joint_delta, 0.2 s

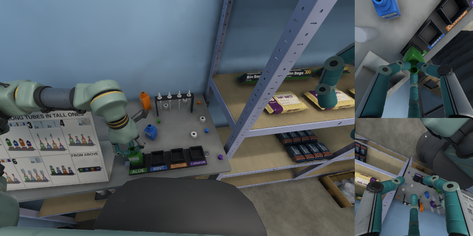R joints -29 130 89 124 -79 131 119, 228 -220 1315, 0 0 -100, -8 100 0, 45, tips 0 -31 147, 26 15 146, -26 15 146. L joints 88 46 -92 135 -125 106 -45, 346 179 977, -4 -2 -100, -16 -99 2, 16, tips 0 16 145, 14 -8 145, -14 -8 145. Torso joints 411. Base. Camera 103 3 1443, 65 2 -76, 4 -100 0

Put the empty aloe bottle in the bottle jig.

R500500500500500500500501t500500500i500500500m500500500 L501502500500500500498485t500492497i491505495m509506495 B500500500
